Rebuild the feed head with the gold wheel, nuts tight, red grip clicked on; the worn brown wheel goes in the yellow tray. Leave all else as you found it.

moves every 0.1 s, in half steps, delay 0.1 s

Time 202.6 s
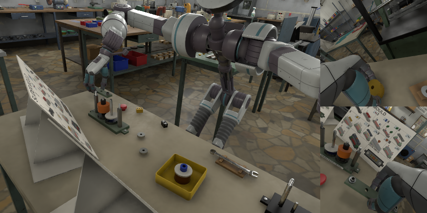C528 R429612499499600501434500425024t522535653i530579655m506580655e441537634 L578621249501600500516500599042t521475653i530412654m505414654e626552380

Li500512498
L500494500
L500484500
L500460500
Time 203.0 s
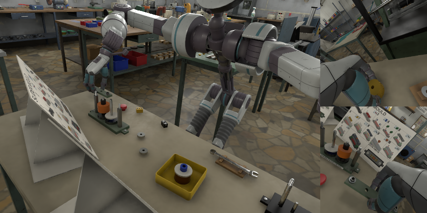C528 R429612499499600501434500425024t522535653i530579655m506580655e441537634 L578620249501600500516500599041t521474653i531412655m505414654e626552380

L500428502e504462499
L501398504e504448501
Rt501523494m500492497 L501384504e498448500
L493386514500502500500e511450504
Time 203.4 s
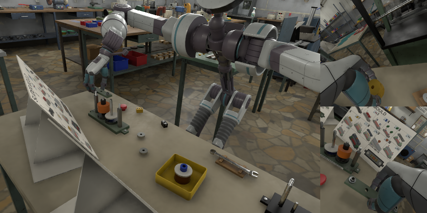C528 R429612499499600501434500425024t522535653i530579655m506580655e441537634 L578605249501600500516500599041t521474653i531412655m505414654e627545380

L480396531500504500500e530444507
L467418555500506500500
L454446578502508500500
L447474590502510500500
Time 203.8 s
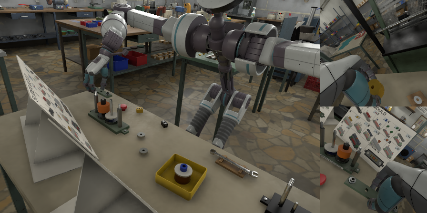C528 R429612499499600501434500425024t521535653i530579655m505580655e441537634 L573587257501600500519500598041t521474653i531412655m505414654e634534382

L444490595502510500500e556482514
L442496595502510502500t503482496i498513497e546484512
L440496598502512502500e540490512
L440496598502512502500e531494509
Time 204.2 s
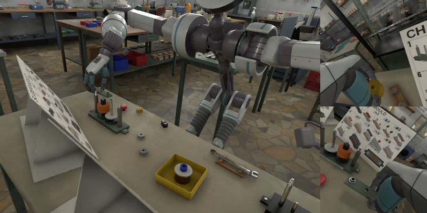C528 R429612499499600501434500425024t521535653i530579655m505580655e441537634 L560585277501600500526500596041t521474653i530412655m505414654e646530385

L442496597502510502500e522492507
L440496596502510500500e514488507
L440496596502510500500e510488506
L440496596502512502500e505492503
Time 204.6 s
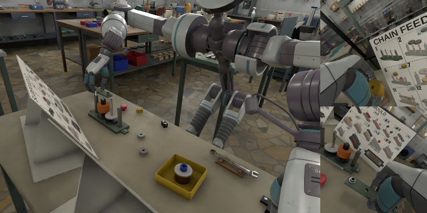C528 R429612499499600501434500425024t521535653i530579655m505580655e441537634 L548585297501600499534500594041t522474653i530412655m505415654e652528386

L442498597502512500500e500494502
L442496595502510500500e492490500
L442496595502510502500e487488499
L455496574502508502500
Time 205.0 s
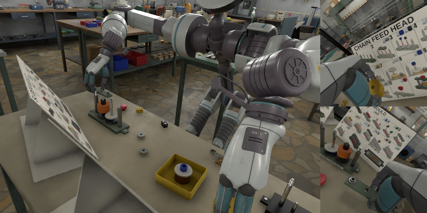C528 R429612499499600501434500425024t521535653i530579655m505580655e441537634 L535585317501600500541500591041t522474653i530412655m505415654e652527387

L478498538502504500500
L496498509t500482496m501505499
hold
hold
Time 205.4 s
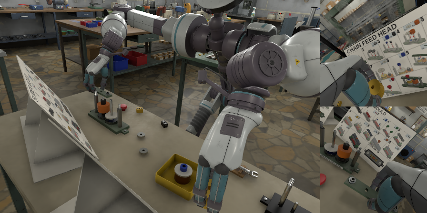C528 R429612499499600501434500425024t521535653i530579655m505580655e441537634 L531585325501600500543500590041t521474653i530412655m505414654e651525387

L476494540500506500500
L451494581500510500500e481488498
L437494601500510500500e473480498
L440494598500510500500e469482497
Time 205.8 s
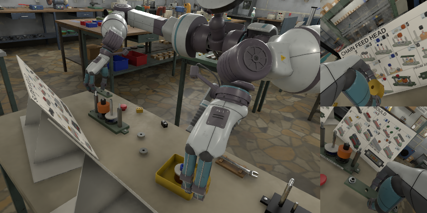C528 R429612499499600501434500425024t521535653i530579655m505580655e441537634 L524585335501600500547500588041t520474653i530412655m505414655e649525386

L442496597500510500500e464484496
L444498595502510500500e462484496
L444498595502510500500e454484496
L442496595502510500500e450482497
